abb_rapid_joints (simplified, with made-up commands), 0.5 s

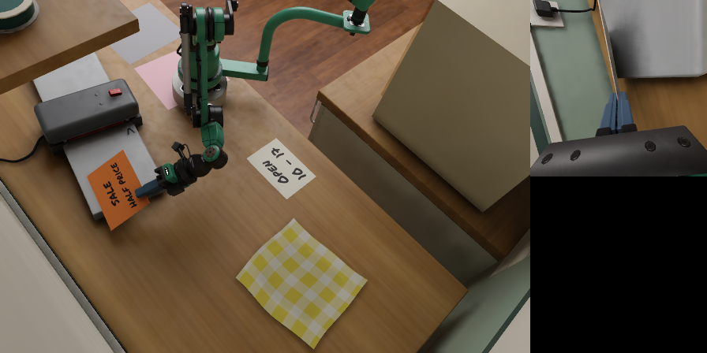R joints -12 42 156 -60 84 -11, 361 -80 79, 29 -81 -50, -28 43 -86, 0. Camera 814 81 947, -52 10 -85, -4 99 14
MoveAbsJ [-12.1,42.3,156.1,-59.6,83.5,-10.7], v10, fine, tool0;
g_MoveTo 0.1;

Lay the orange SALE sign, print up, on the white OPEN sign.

MoveAbsJ [-11.4,39.7,154.5,-58.2,82.2,-11.3], v30, fine, tool0;
g_MoveTo 0.0;
